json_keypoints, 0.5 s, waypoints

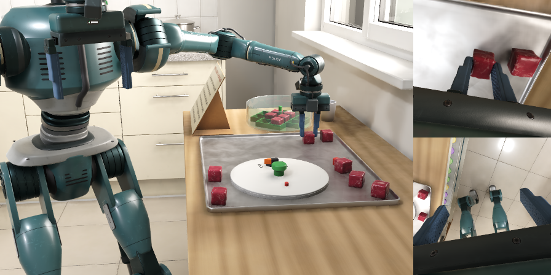R 471 -95 327, 0 0 -100, 0 -100 0, 110. L 235 664 38, 0 0 -100, 59 81 0, 30. Base. Camera 1234 -374 492, -79 52 -31, 56 83 -2
{"right": {"points": [470.9, -94.7, 447.3, 470.9, -29.6, 327.3, 470.9, -159.6, 327.3]}, "left": {"points": [234.2, 664.7, 157.6, 249.1, 684.4, 37.5, 219.9, 644.2, 37.6]}, "base": [0.0, 0.0, 0.000]}

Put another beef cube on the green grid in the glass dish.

{"right": {"points": [471.0, -94.4, 447.5, 471.0, -29.4, 327.5, 471.0, -159.4, 327.4]}, "left": {"points": [234.3, 664.6, 164.7, 248.3, 683.1, 44.7, 220.8, 645.4, 44.8]}, "base": [-0.1, -0.2, 0.000]}
